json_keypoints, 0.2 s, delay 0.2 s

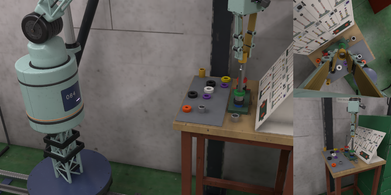R 910 178 1118, 0 0 -100, -46 -89 0, 31. Base. Camera 1267 -1086 1653, -47 73 -49, 86 51 -5
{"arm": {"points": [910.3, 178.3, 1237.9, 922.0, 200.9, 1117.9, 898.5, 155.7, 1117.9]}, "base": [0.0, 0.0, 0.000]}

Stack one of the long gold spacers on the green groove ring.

{"arm": {"points": [910.4, 178.3, 1217.8, 920.6, 198.4, 1097.8, 899.7, 158.4, 1097.8]}}
